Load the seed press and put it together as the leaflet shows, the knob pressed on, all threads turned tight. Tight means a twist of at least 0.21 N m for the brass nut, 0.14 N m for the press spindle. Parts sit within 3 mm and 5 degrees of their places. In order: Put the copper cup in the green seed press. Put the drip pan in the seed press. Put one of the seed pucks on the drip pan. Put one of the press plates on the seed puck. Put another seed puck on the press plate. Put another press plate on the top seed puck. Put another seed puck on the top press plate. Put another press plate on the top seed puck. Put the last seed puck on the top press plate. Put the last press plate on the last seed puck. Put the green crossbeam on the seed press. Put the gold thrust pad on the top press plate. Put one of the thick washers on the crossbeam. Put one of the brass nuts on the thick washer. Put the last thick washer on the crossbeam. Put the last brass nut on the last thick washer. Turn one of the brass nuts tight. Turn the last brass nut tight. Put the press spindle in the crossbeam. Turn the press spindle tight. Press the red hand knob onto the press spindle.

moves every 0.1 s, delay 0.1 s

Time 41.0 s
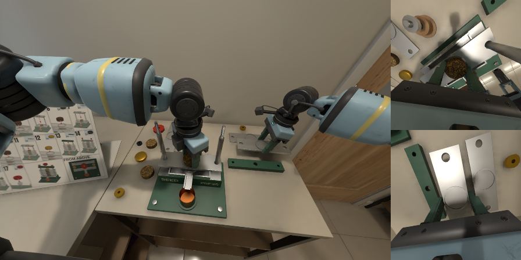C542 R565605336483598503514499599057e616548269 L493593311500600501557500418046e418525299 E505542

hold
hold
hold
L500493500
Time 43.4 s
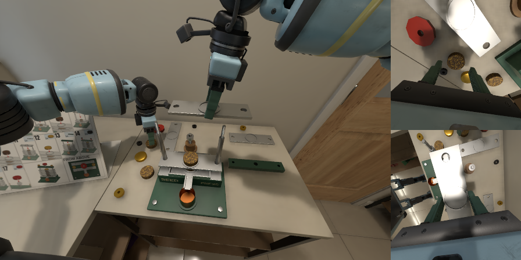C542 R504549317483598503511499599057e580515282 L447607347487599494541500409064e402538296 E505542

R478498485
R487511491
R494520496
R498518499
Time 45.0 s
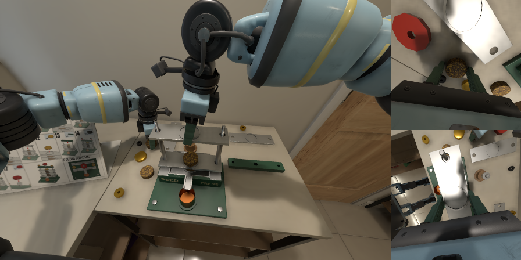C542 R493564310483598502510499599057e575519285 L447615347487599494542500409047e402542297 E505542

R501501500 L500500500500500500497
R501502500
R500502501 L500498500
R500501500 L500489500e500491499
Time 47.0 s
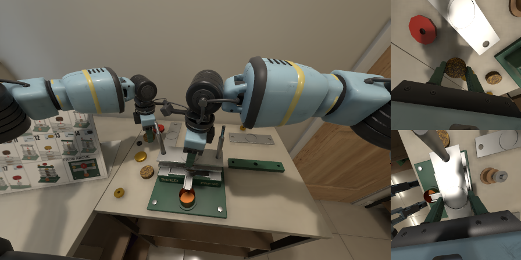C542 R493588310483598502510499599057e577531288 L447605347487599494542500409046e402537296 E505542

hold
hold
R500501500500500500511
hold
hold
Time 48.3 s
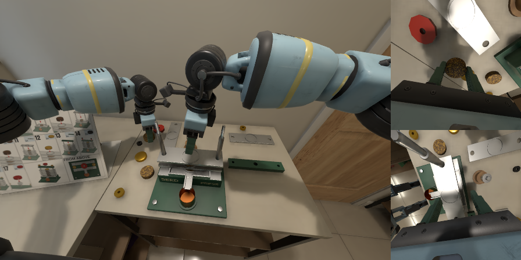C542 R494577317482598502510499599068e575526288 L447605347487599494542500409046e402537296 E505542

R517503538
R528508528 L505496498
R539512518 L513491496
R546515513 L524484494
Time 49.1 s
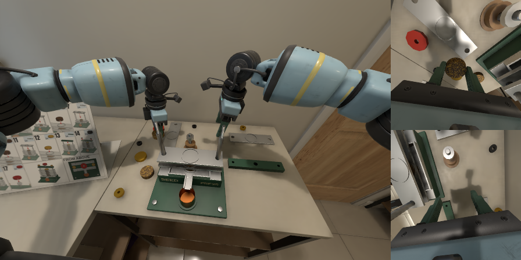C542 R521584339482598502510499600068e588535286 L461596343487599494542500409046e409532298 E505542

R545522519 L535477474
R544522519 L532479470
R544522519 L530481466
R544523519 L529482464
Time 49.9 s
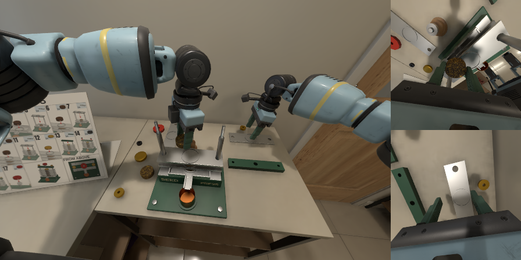C542 R559604355482598502510500600068e598547282 L488579317487599495542501409046e422520298 E505542

R505506503 L507512490
L502513496
hold
hold
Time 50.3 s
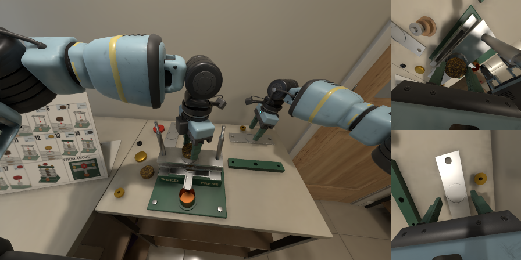C542 R563607357482598502510499600068e598549282 L493583311487599494542500409046e425521298 E505542

hold
hold
R499509500 L500503501
R499518500 L500506501
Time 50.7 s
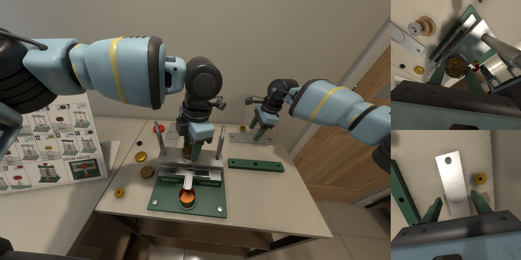C542 R563607357482598503510499600068e598549282 L493583311487599494542500409046e425521298 E505542

R500521500 L500508501500501500500
R500517500 L500507500
R500510499 L500504500
hold
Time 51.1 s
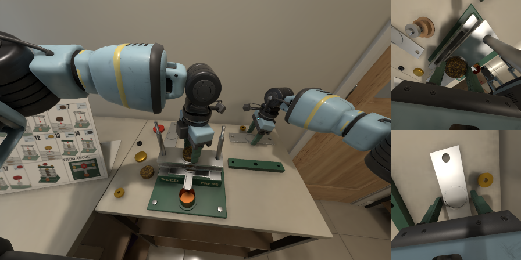C542 R563615357482598502510499600068e598553283 L493586311487599494541500409046e425523299 E505542

R500500500
R500500501500500500475
hold
hold
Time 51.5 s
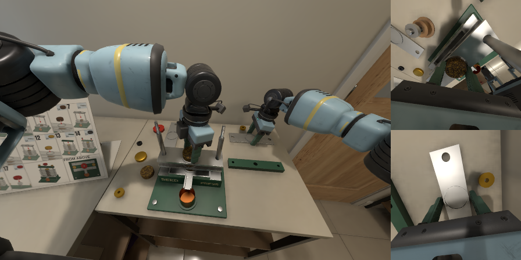C542 R563616357482598503510499600058e598553283 L493586311487599494541500409046e425523299 E505542

hold
R500498500
R500489500
R500479500
R499475500
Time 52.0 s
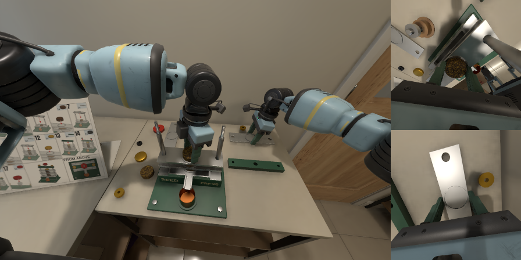C542 R563614357482598502510499600057e598552282 L493586311487599494541500409046e425523299 E505542

R500477500
R500485500
R500494500
hold
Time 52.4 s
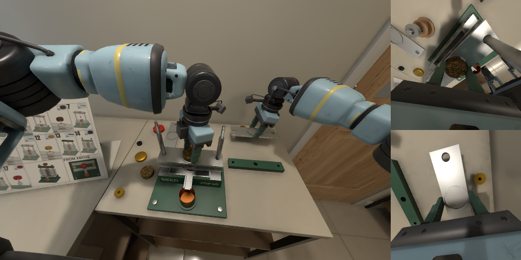C542 R563605357482598503510499600057e598548282 L493586311487599494541500409046e425523299 E505542

hold
L500501500500500500512
hold
hold
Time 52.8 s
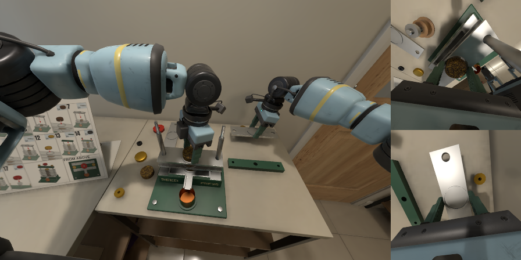C542 R563605356482598502510499600057e598548282 L493586311487599494541500409058e425523299 E505542

hold
R496495497
R488487493e503490498
R479478488e502484499 L500493500
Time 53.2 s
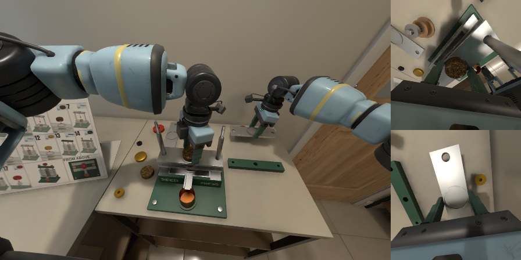C542 R561603356482598503510499600057e598548282 L493586311487599494541500409058e425523299 E505542

R470471482 L500483499
R465466479 L499470499
R465465478 L498461499e497481492
R465465479 L495455499e497477490
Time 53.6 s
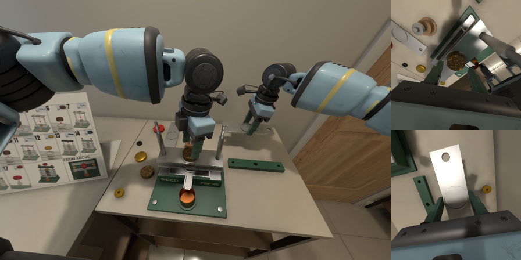C542 R548591348483598503510499600057e599541281 L492577311487599494541500409058e425520298 E505542

R464465479 L490454498e493478489
R464465478 L483456497e486481488
R465466478 L475461495e479485488
R464466477 L468467494e472488487
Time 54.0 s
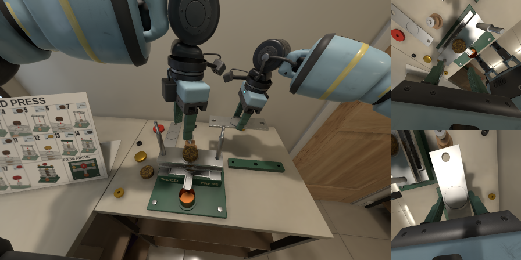C542 R533576338483598502510499600057e596532281 L487557309487599494541500409058e422510293 E505542

R465466477 L462474493e466491486
R465467476 L457483492e462497486
R465466476 L454491491e459503485
R466468475 L454500491e458508484
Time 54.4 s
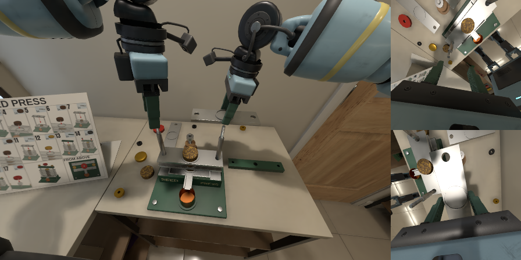C542 R517561328483598502510499600057e589523282 L470548306488599494541500409058e407507287 E505542

R465467475 L455508491e459512484
R466469475 L461511492e464513485
R466473475 L470511494
R470483478 L482507497
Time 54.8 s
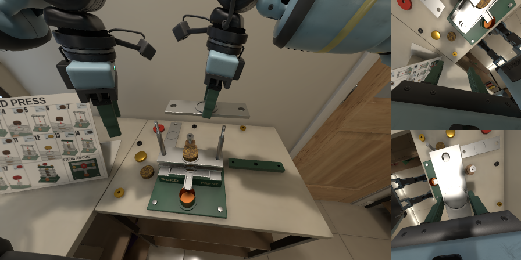C542 R502548316483598502509499600057e580514282 L452550302488599494541500409058e390511280 E505542

R477496484 L493503499
R487510491
R494520496
R498519498
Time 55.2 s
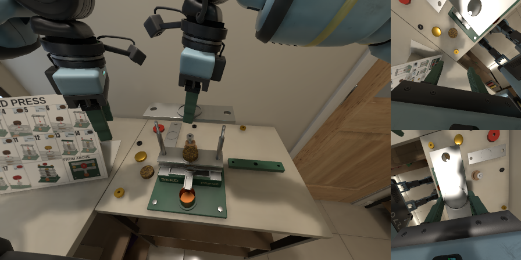C542 R494548310483598502509499600057e573511282 L448552302487599494541500409058e385513278 E505542

R500509499
R500501500
hold
R500499500
R500501500
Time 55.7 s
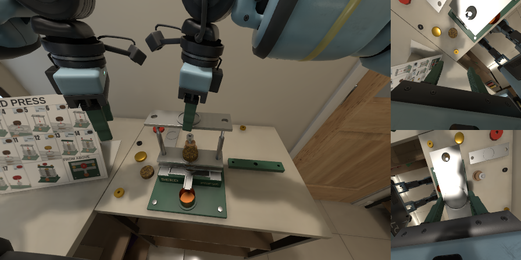C542 R493552310482598502509500600057e574514283 L448552302487599494541500409058e386513278 E505542

R500505500e502499499
R500512500
R500518500
R501521500
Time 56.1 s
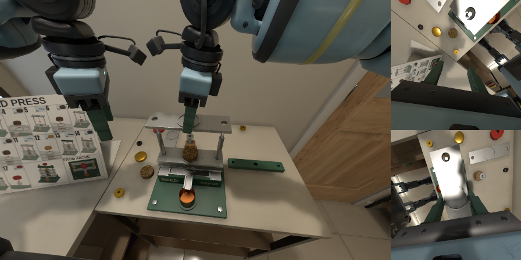C542 R493555310482598502509499600057e574514283 L448552302487599494541500409058e386513278 E505542

R501519500
R500514500
R499506499
R500502499
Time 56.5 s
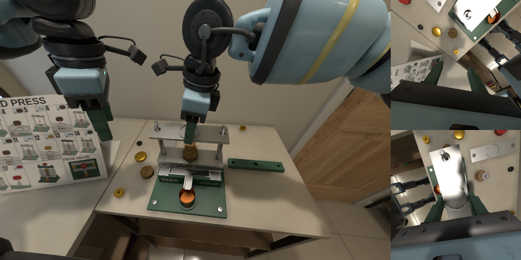C542 R493563310482598502509500600057e576518284 L448552302487599494541500409058e386513278 E505542

R501502500
R501502500
R500501501
R500501501
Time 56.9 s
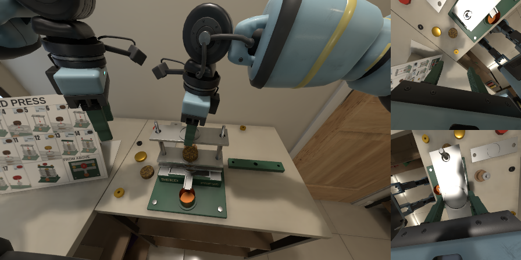C542 R493564310482598502509500600057e576519284 L448552302487599494541500409058e386513278 E505542

R500502500
hold
hold
hold
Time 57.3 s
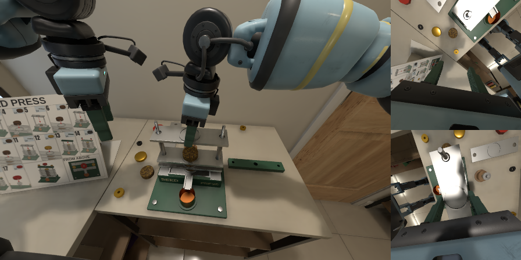C542 R493565310482598502509500600057e576519285 L448552302487599494541500409058e386513278 E505542

R500509499
R500519499
R500525500
R500527500
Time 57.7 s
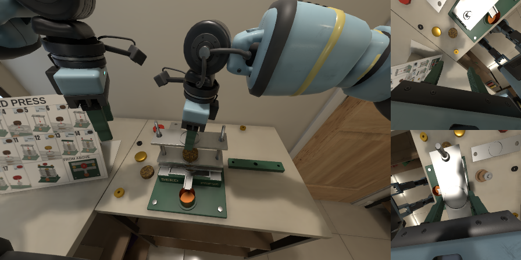C542 R493569310482598502509500600057e576521285 L448552302487599494541500409058e386513278 E505542

R500524500
R500518500
R500511500
R500507499e500500500
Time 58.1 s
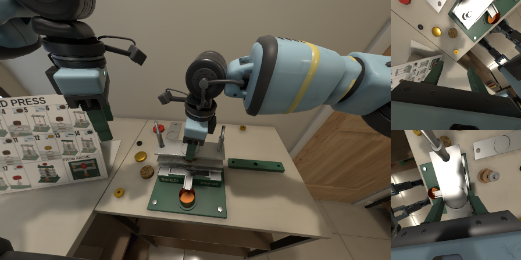C542 R493580310482598502509500600057e577526287 L448552302487599494541500409058e386513278 E505542

R500503499
hold
R500500500
hold
R500501500500500500511 L500502500500500500506
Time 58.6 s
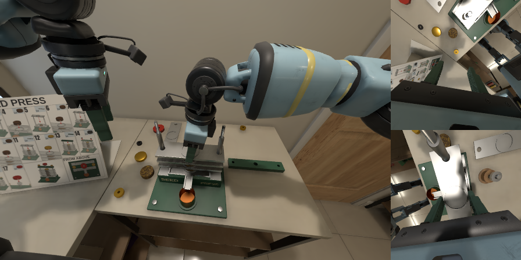C542 R493582310482598502509500600057e577526287 L448552302487599494541500409058e386513278 E505542

L500511502
L501523505500502499500
L502536508501506497500
R500498500 L503545510502510496500e493521505
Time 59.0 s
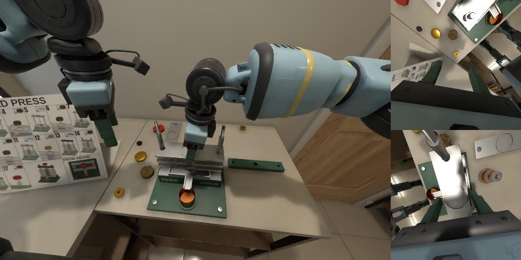C542 R493582310482598502509499600068e577527287 L449559303488599495539500408064e385516279 E505542

R500488500 L504548510502510496500e494521505
R500476500 L504549510501509496500e496523506
R501464500 L504550509501509496500e497524506
R503455500 L503549510501510496500
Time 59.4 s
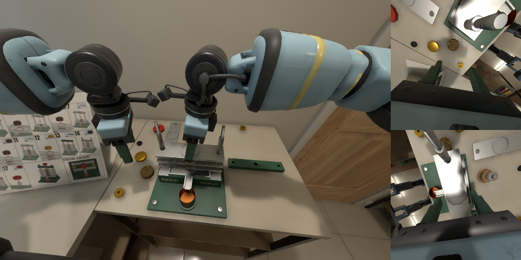C542 R493575310482598502510500600068e577524286 L450580308493600498525499403064e383526282 E505542

R509453499 L503549509501510496500
R516456499 L503548508501509496500
R524465498 L502540505501507497500
R530476497 L501530503501504498500e501511502
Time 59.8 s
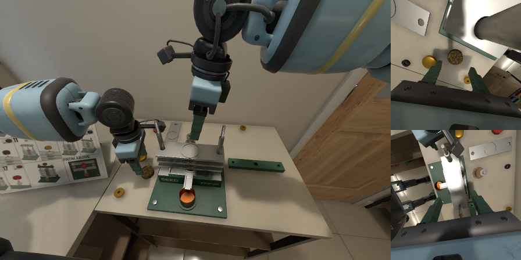C542 R499555310482598502509499600068e579516283 L452602311499600499511500401064e382537284 E505542

R537489496 L501516501e501503501
R541499496 L501505500e502500501
R541513496 Le500500500
R540523496
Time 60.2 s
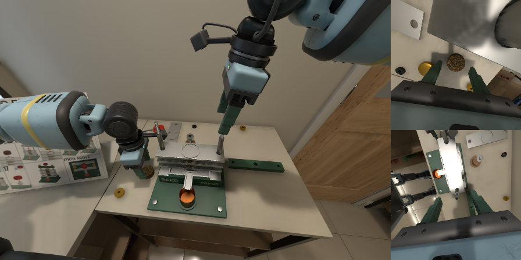C542 R515552308482598503509499600068e592515278 L452608312500600500509500400064e381540285 E505542

R538530496e535517486
R534532497
R527529497
R519521498
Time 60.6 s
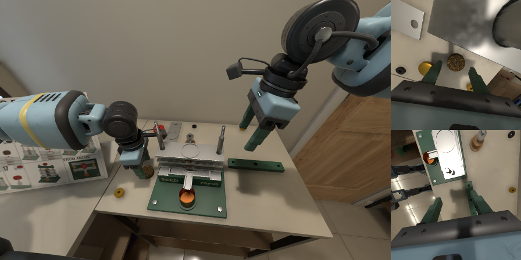C542 R531565307482598503510499600068e607523272 L452608312500600500509500400064e381540285 E505542

R509510499
R502503500
hold
R500500500
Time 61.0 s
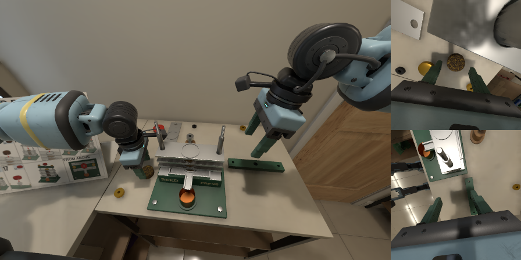C542 R534569306482598502509499600068e612526269 L452608312500600500509500400064e381540285 E505542

L500501500
R500500500 L500508500500501500500
L500516500
L500519501
L500516501
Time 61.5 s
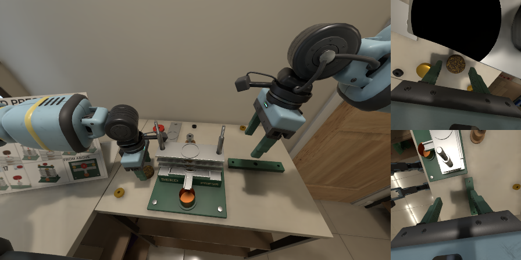C542 R534569306483598502509499600068e612526269 L452611312500600500508500400064e382542285 E505542

L500509500
hold
hold
L500500500499500500480
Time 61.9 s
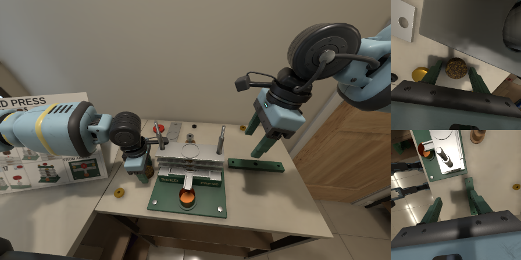C542 R534569306483598502509499600068e612526269 L452616312500600500508500400064e382544286 E505542

hold
L500500500500500500500
hold
L500498500
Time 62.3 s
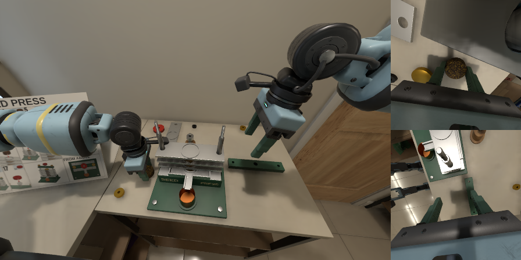C542 R534569306482598502509499600068e612526269 L452616312500600499508499400046e382544286 E505542

L500489500
L500480500
L500476500
L500478500
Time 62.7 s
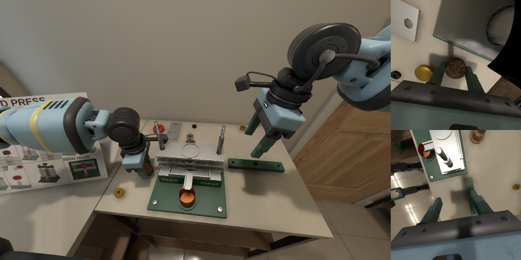C542 R534569306482598502509499600068e612526269 L452611312500600500508500400046e382542285 E505542

L500487500
L500495500
hold
hold
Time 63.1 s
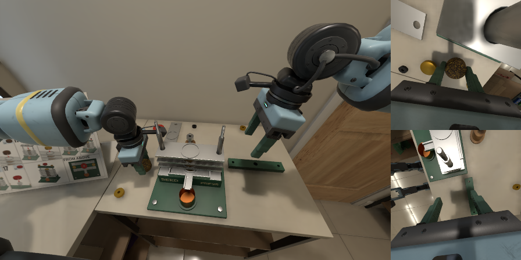C542 R534569306482598502509499600068e612526269 L452605312500600500508500400046e381540285 E505542

L500489500
L500476500
Re500501500 L500463500e500481497
L500454500e502477496
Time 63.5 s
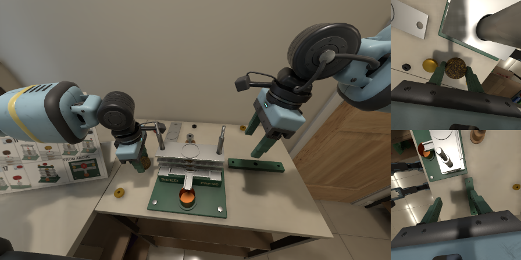C542 R534569306483598502509499600068e612526269 L452600312500600500508500400046e381538284 E505542

L500449500e502476495
L501449500
L502449500
L504449500
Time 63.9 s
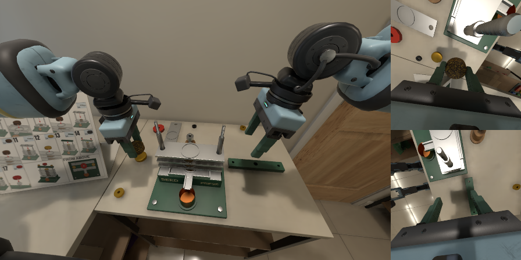C542 R534569306482598502509499600068e612526269 L452578312500600500508500400046e382528282 E505542

L509450500e514476501
L515452500e518474502
L524458499e526475506
L533466499e533478510
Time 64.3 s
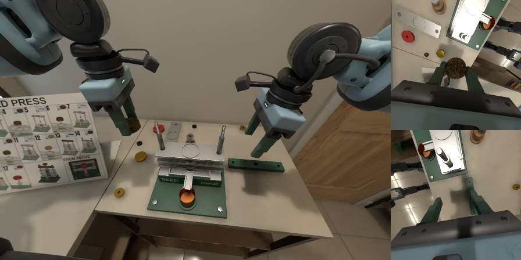C542 R534569306483598502509499600068e612526269 L456557312500600500508500400046e387518282 E505542

L540478499e537482512
L544491499e538486512
L545506498
L544518498
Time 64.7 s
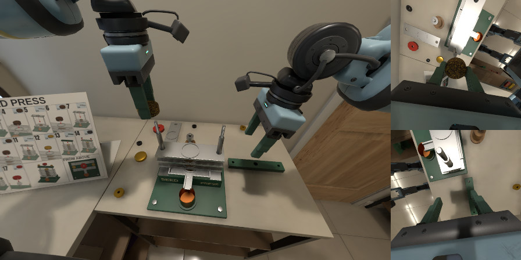C542 R534569306483598502509499600068e611526269 L472546311500600499508499400046e403509287 E505542

L538531499
L531539499
L521545499e514515511
L512547500e509515509
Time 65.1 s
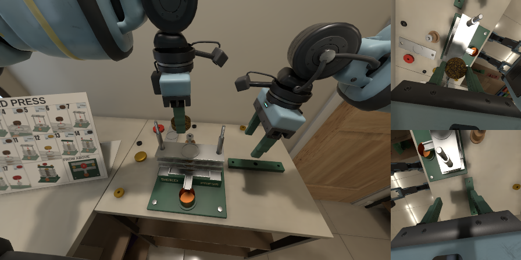C542 R534569306483598502509499600068e611526269 L489558311500600500508500400046e416513293 E505542

L506540500
L502530500500500500500
L500516500
hold
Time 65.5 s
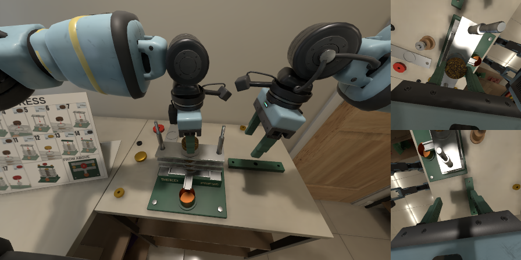C542 R534569306483598502509499600068e612526269 L493576311499600500508500400046e418519296 E505542

hold
L500503499
L500506499
L500507500
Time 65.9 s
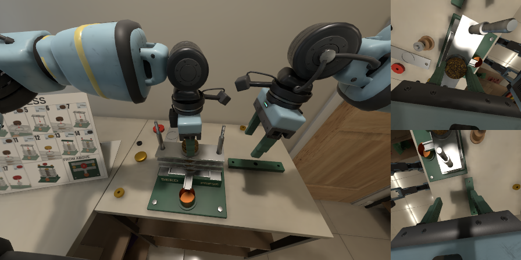C542 R534569306482598502509499600068e612526269 L493577311499600500508500400046e418520297 E505542

L500506500
L500504500
hold
hold
